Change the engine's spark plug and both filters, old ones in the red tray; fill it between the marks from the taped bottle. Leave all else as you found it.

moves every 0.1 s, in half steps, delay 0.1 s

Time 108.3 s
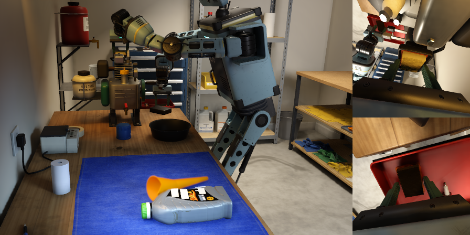C517 R483647795501600500401501483063e497554861 L428559744489582556402500481065e498547688

hold
R500492500 L500492500
R500478500 L500478500
R500462500 L506464493
R500448498 L515456479498502501500
R500446492500512500500 L532466450494504501500e499506452
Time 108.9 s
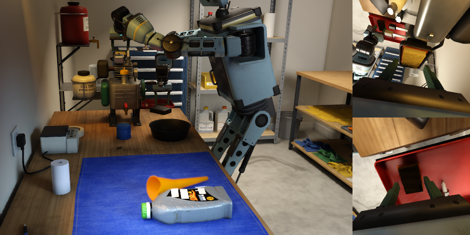C517 R483642796501600500401501483063e498552863 L428555743489582556402500481066e498545688

R498454481500528500500 L551484422491506502500e503530418
R499464471500544500500 L560504401489508502500e511536392
R499470463502556500500 L563512392487510503500e520518373
R501478461502562500532 L561522389485510501529e532502366
R499482461500562500500 L559524389485512501500e542486366
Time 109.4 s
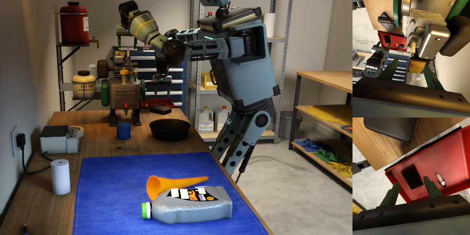C517 R482631790500600500401500514063e496549861 L441551722489587549401495487066e500550664

R499486461500562500500 L555530390485512501500e552480377
R501488461502564500500 L551540389484512500500e557480388
R501490461502564500500 L543546389484514500500e559492407
R501494459500564500500 L536558389484514500500e554514427
R499494461500564500500 L529564396484514500500e551522442
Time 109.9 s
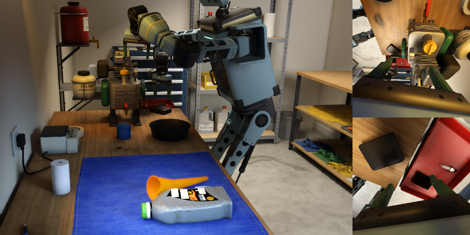C517 R483627779500600500426500567095e490551853 L455561692492593536400492499095e514547632

R499498461500564500500 L520574400482516500500
R499502461501564502500 L510582406482516500500
R501506461502562500500e482512463 L500590412482514500500
R499506461500562500500e484512463 L490596420482514500500
R499508461500564502500e486518464 L482598428484514500500
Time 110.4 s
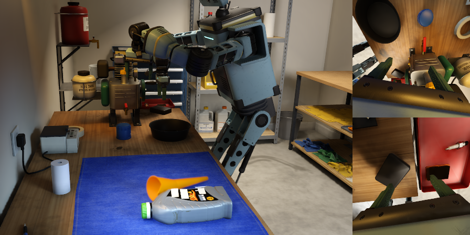C517 R483626768500600500477500597095e485555844 L460582665496598521401493514095e526554620

R501514461500564500500e488524464 L475602439484514500500
R501514461500562500500e490524463 L470604446484512498500
R499518461501562502500e492526463 L462604454486512499500
R501524461501564502500e495530462 L456608461486512499500
R501518471500550500500e498524473 L457596471487510501500
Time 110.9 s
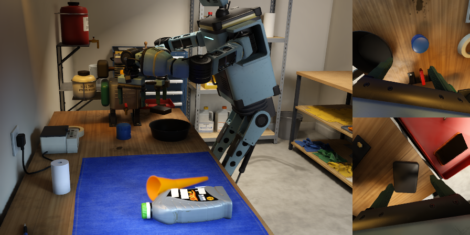C517 R483630757500600500536500593095e482561833 L452610649499600507404497527095e526561623

R499508485500524500500e499510487 L465574482490508500500
L476542490494504501500
L488516499
L498504501
hold
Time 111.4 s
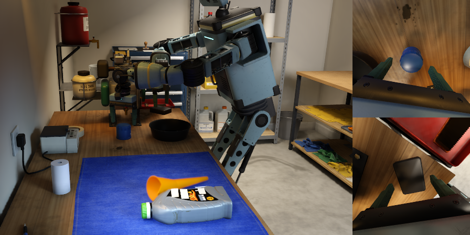C517 R483632753500600500557500582095e481564829 L445626644500600500406500533095e520565631

hold
R498518501498500500500
R498534501
R500538502
R499532498
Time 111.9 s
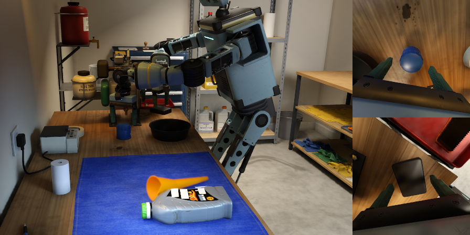C517 R482636754500600500557500582095e482566830 L445627644500600500406500533095e520566631

R498526500
R500520500
hold
R500502500
R500500500500502500474
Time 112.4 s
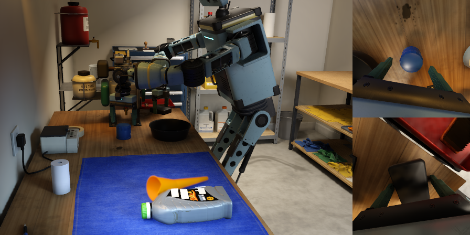C517 R482642753500600500557500582095e483569829 L445626644500600500406500533095e520566631

hold
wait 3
R500500500500500500492
hold
hold
R500486500
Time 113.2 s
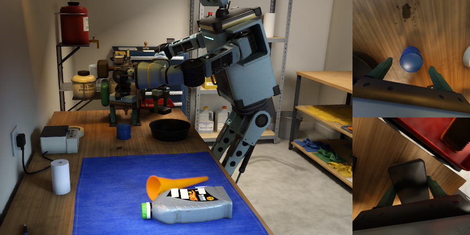C517 R482642753500600500557500582075e483569829 L445626644500600500406500533095e520566631

R500470500
R500444500500502500500
R504422501500506500500e490460508
R504402501500510500500e488448509
R504392501500514500500e488446507 L500500500
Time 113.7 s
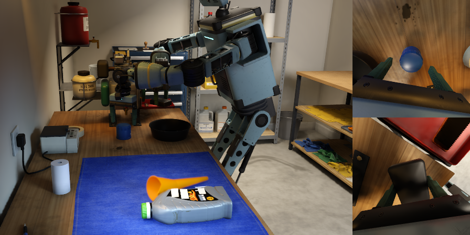C517 R483628754500600499560501580075e481564830 L445626644500600500406500533095e520566631

R500386500500516500500e489446504
R494384499500518498500e490442500
R488386497500518498500
R482386496500520500500
R474388496500522500500
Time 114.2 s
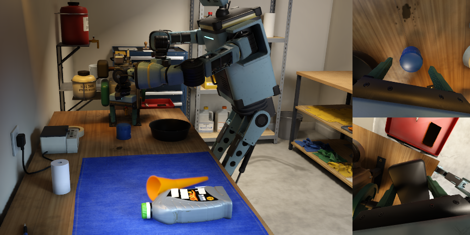C517 R481597754500600499572501569075e479548831 L445626644500600500406500533095e520565631

R466392494500522500500
R456396494500522500500e496442483
R445402491500524500500e500422484
R433410488500526500500e505414481
R421416487500528500500e506422473
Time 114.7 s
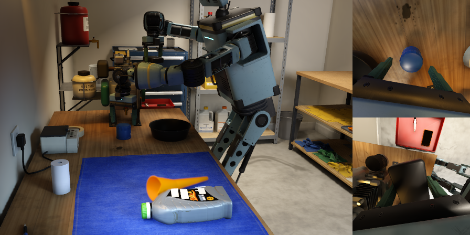C517 R470568752500600499585500552075e478531828 L445627644500600500406500533095e520566631

R409430487500528502500e503442462
R401446485501526502500e501454451
R395460483501524502500e500462440
R391472482500524502500e498472430
R395492483500522502500e497494427
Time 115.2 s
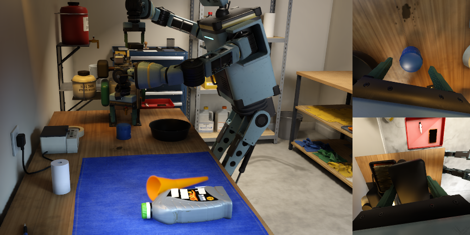C517 R444552748501600500596499529075e478515817 L445627644500600500406500533095e520565631

R409506485499518504500
R443528491501510502500
R478536497
R494526501
R500512502
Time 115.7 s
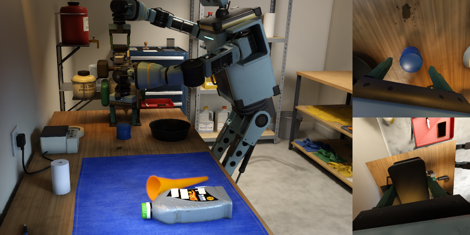C517 R428556745500600500598500519075e477516802 L445627644500600500406500533095e520566631

hold
hold
R500506498500502500500
R500512498
R500514500
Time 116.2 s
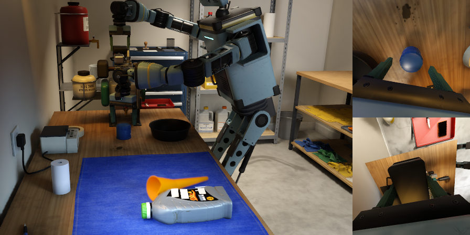C517 R428558745500600500598500518075e477517803 L445626644500600500406500533095e520565631

R500512500
R500510500
R502510500
R500514500
R500518500
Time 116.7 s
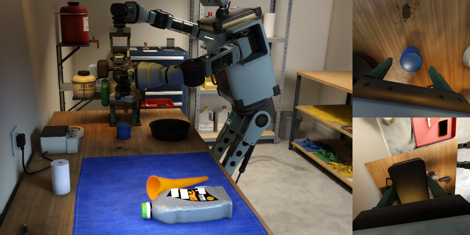C517 R428560745500600499598500518075e477518804 L445626644500600500406500533095e520565631

R500522498
R500526498
R500530498
R500534498
hold
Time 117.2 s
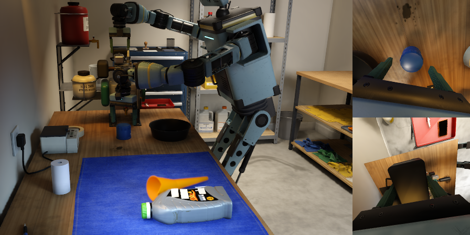C517 R428560745500600499598500518075e477519803 L445626644500600500406500533095e520566631

hold
R500528498
R500520498
R500514498
R502508499
R502506499
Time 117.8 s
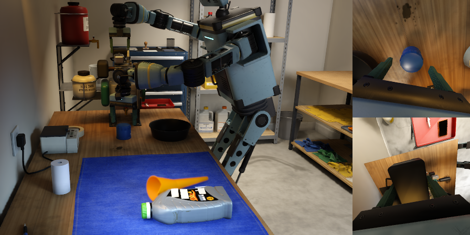C517 R428560745500600499598500518075e477519803 L445627644500600500406500533095e520566631

hold
hold
hold
R500500500500500500500
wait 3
R500500500500500500520
hold
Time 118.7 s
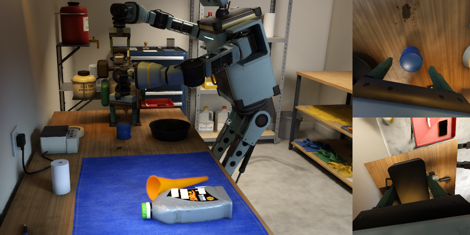C517 R428560745500600499598500518075e477519804 L445626644500600500406500533095e520565631

hold
hold
hold
R500492498
R502482499
R508466502498494501500
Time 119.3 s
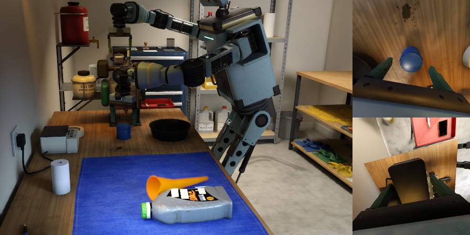C517 R428559745500600499598500518095e477518803 L445626644500600500406500533095e520565631

R513454505495486503500
R528458511488470507500
R545472517481456510500
R550482522478446513500
R549490520477442517491
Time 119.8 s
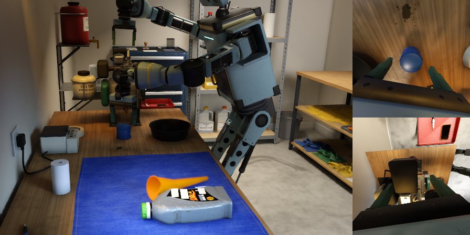C517 R434549747496599491592508538095e478515814 L445626644500600500406500533095e520566631

R541500516479444520500
R537504517480444522500
R533510518481444526500
R529512517481448528500
R525520516482448531500
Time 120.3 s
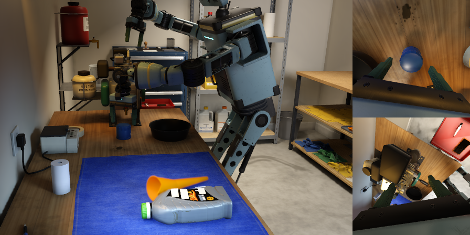C517 R446549752486593467556535575086e482522838 L445626644500600500406500533095e520566631

R521524515486448532500
R517530514487450536500
R511534513485452538500
R507542514486454540500
R503546513488456542500
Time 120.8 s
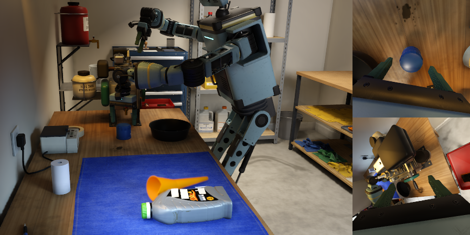C517 R451556756478581446501556583086e490534855 L445626644500600500406500533095e520566631

R499552512489458545500e540538547
R495558511490458549500e543536545
R491564512490460551500
R487568511492464552500
R483572510492466552500
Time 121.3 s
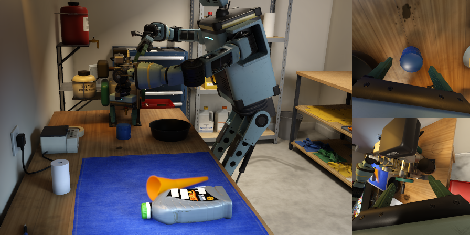C517 R450571759471563428445551567086e501545867 L445626644500600500406500533095e520566631

R479574509494470552500
R477570509495476548500
R478564507496480542500
R478560505497482538500
R476560496496484536500e506562485
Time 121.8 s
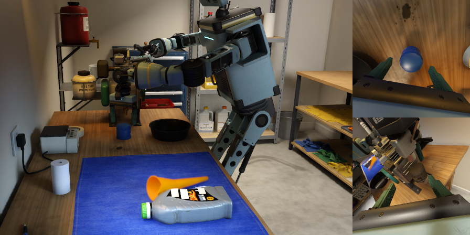C517 R445589762467545417414521546086e507556870 L445626644500600500406500533095e520566631

R471564485497488532500e503576472
R473556475498492524500e494566466
R481530469
R489514475501498504500
R495500486
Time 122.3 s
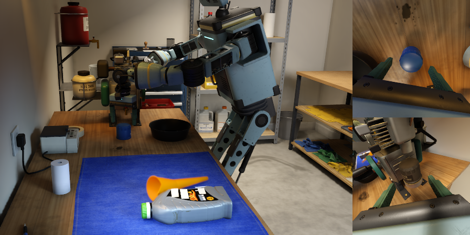C517 R438604757466534413407501537086e506571863 L445627644500600500406500533095e520566631

R499500498
hold
hold
R491502479
R481502459
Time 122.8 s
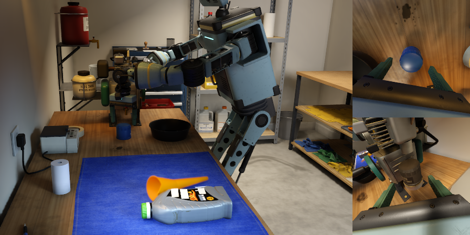C517 R437604755466535413407500537086e505572862 L445626644500600500406500533095e520566631

R479502450
R482500455
R486500464
R489500475
R493500486
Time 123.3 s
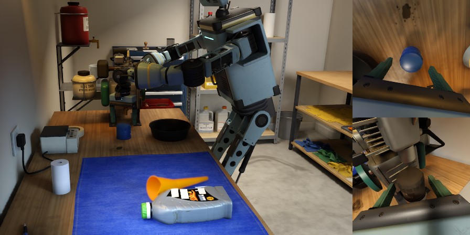C517 R432604743466534412407500536086e497573853 L445626644500600500406500533095e520566631

hold
hold
R500500502500500500460
R500500502500500500460
R500500500500500500460
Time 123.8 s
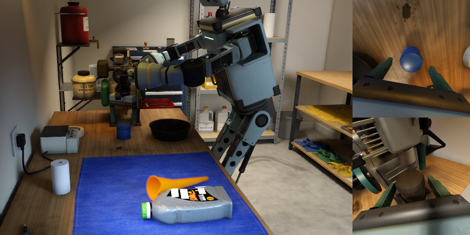C517 R432604742466534412407500536076e496573852 L445626644500600500406500533095e520566631

R500500500500500500460
R500500500500500500490
R500500500500500500490
R500500500500500500490
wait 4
R500502500500488500500
R502502499500474500500
R502502499500464500500
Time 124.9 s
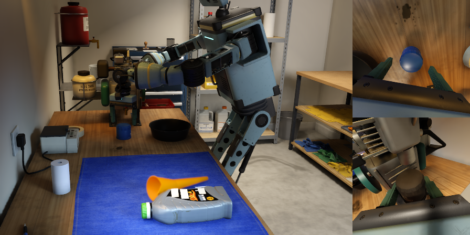C517 R432604742468534412406500534064e497574851 L445626644500600500406500533095e520566631

R505502497500462500500
R505502497500464500500
R505502497500464500500
R504502499500464500500
R504500499500464500500
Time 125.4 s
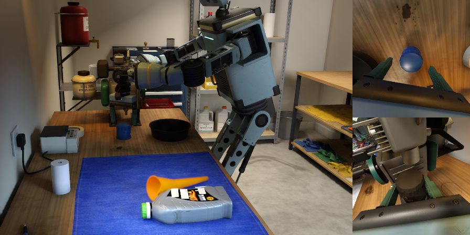C517 R432604742497535406400500503064e494580843 L445626644500600500406500533095e520566631

R506500499500466500500
R506500499500468500500
R504500499500480500500
R504500499500492500510
R504500499500498500506
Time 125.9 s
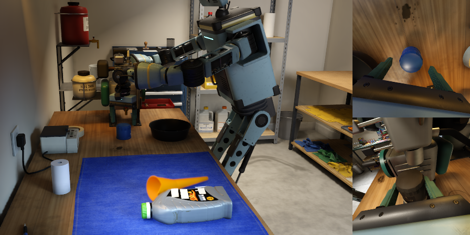C517 R433604742523535409403500476064e488578831 L444627644500600500406500533095e520566631

hold
hold
hold
R504500509
R507500514
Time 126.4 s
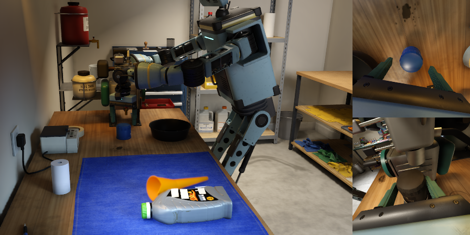C517 R434604742524535409403500475070e488578831 L445626644500600500406500533095e520566631

R511500498
R516500477
R519500463
R520500458
R505500468
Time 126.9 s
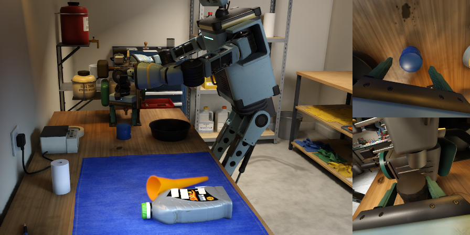C517 R435604739522535409403500476071e488578831 L444627644500600500406500533095e520566631

R491500486
R484500508
R485500529
R486500540
R488498540
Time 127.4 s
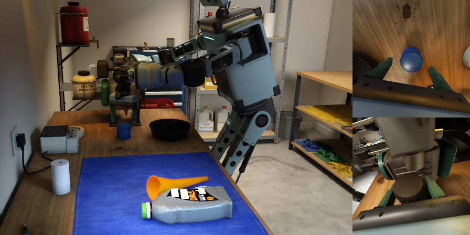C517 R433604740524535409403500475070e487578828 L445626644500600500406500533095e520566631

R502500527
R516500512
R521500489
R517500471
R519500461
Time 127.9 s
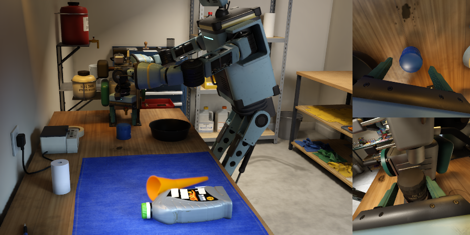C517 R434604743522535409403500476071e488578832 L444627644500600500406500533095e520566631

R520500459e493500484
R505500470e491494479
R491500486
R484500508
R485500529
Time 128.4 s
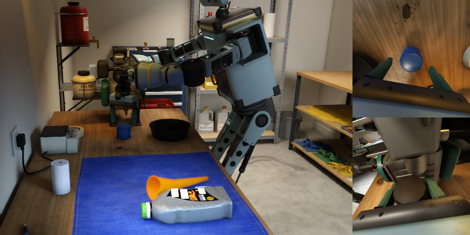C517 R434604736524535409403500475070e487578827 L445626644500600500406500533095e520566631

R486500540
R488498540
R502498527
R516500510
R519500490
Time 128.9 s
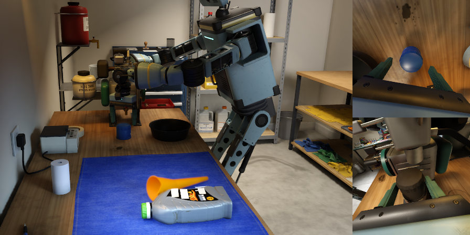C517 R433604744523535409403500475070e487577831 L444626644500600500406500533095e520566631

R517500471
R520500459
R520500459
R505500470
R491500486
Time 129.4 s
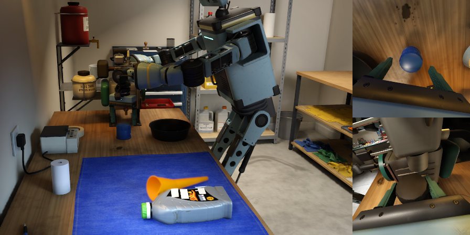C517 R435604737523535409403500476070e488578830 L444627644500600500406500533095e520566631

R483500510
R485500529
R486500540
R488500540
R501500529
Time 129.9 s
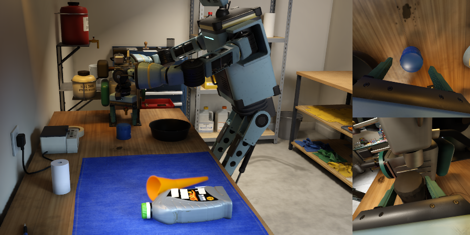C517 R433604742524535409403500475070e487577829 L445626644500600500406500533095e520566631

R516500512
R521500489
R517500471
R520500459
R520500459
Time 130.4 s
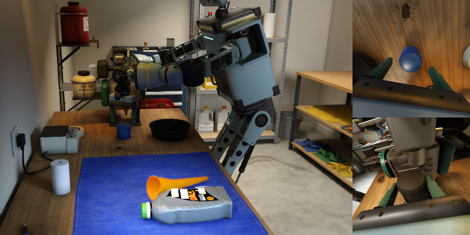C517 R434604741522535409403500476071e488578832 L444627644500600500406500533095e520566631

R505500470
R491500486
R484500508
R485500529
R486500540
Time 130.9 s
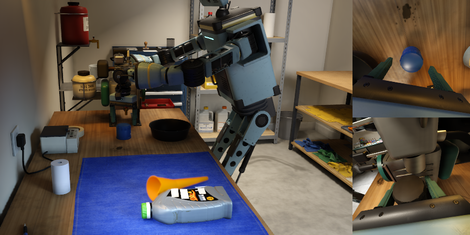C517 R434604737524535409403500475070e487578827 L445626644500600500406500533095e520566631

R488500540
R502500527
R518500512
R521500491
R517500471
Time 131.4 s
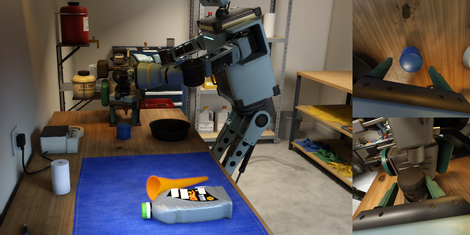C517 R434604744522535409403500476071e488578832 L444627644500600500406500533095e520566631

R520500459
R518500459
R505500470
R491500486
R484500508
